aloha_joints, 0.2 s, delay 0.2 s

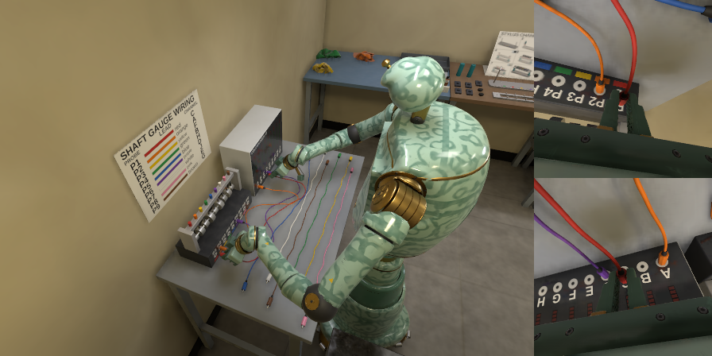R joints 41 26 -60 95 35 -85 87, 549 -136 70, 65 -2 -76, 4 100 1, 13. L joints 30 48 -45 98 42 -67 67, 543 331 68, 64 6 -77, -8 100 1, 13. Torso joints 424. Base. Camera 121 799 1014, 32 -65 -68, -92 -40 -5
[0.528, 0.845, -0.779, 1.706, 0.728, -1.167, 1.163, 0.12, 0.713, 0.456, -1.050, 1.661, 0.603, -1.487, 1.516, 0.12, 0.424, 0.000, 0.000, 0.000]

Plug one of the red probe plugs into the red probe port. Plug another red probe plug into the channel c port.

[0.542, 0.860, -0.794, 1.683, 0.759, -1.096, 1.068, 0.00, 0.741, 0.474, -1.084, 1.640, 0.614, -1.416, 1.464, 0.00, 0.424, 0.000, 0.000, 0.000]
